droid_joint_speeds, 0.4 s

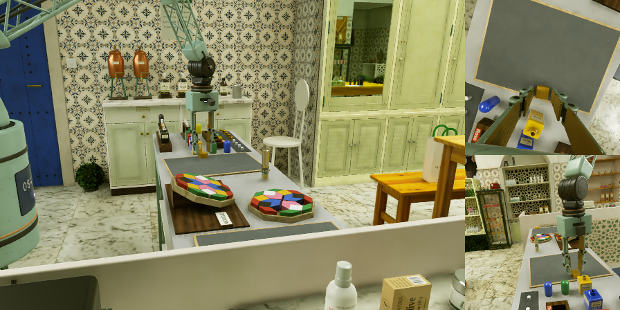R joints -36 55 96 0 30 112, 699 486 802, 0 0 -100, -97 -24 0, 49. Torso joints 165. Camera 449 -1046 1204, 23 93 -27, 97 -24 1

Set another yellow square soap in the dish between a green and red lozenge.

[0.00, 0.02, -0.01, 0.00, -0.01, 0.00, 0.72, 0.000]
